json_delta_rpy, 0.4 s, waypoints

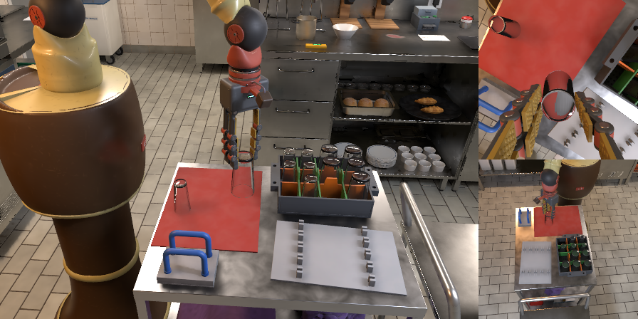R 487 -276 202, -1 0 -100, 87 49 -1, 44. Base. Camera 461 -1072 699, 2 84 -54, 100 -2 0

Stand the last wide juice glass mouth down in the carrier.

{"arm": {"position": {"x": 146.4, "y": 34.6, "z": 19.6}, "rotation": {"roll": 0.3, "pitch": -0.4, "yaw": 11.1}, "grip": 0.26}, "base": {"forward": 0.0, "left": 0.1, "turn_left": 0.0}}
